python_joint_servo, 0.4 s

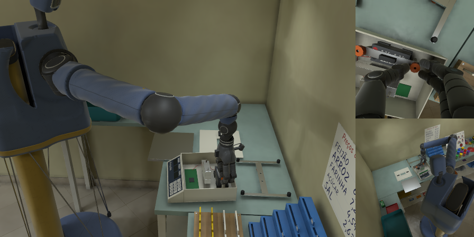R joints 110 73 -128 106 -70 0 -139, 626 -600 90, 1 0 -100, -18 -98 0, 20, tips 0 -23 176, 15 20 177, -15 20 178. Torso joints 746. Base. Camera -79 -1553 1048, 39 78 -49, 89 -45 -1
arm.servo_j([1.917, 1.281, -2.228, 1.846, -1.226, -0.004, -2.424])
arm.gripper.move(0.020)
arm.move_thumb(0.000, -0.023, 0.176)
arm.move_index(0.015, 0.020, 0.177)
arm.move_middle(-0.015, 0.020, 0.178)
torso.move(0.746)
base.move(0.000, 0.000, 0.000)

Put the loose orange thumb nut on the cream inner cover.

arm.servo_j([1.868, 1.282, -2.180, 1.838, -1.235, -0.015, -1.794])
arm.gripper.move(0.022)
arm.move_middle(-0.015, 0.022, 0.178)
torso.move(0.749)
base.move(0.000, 0.000, -0.001)
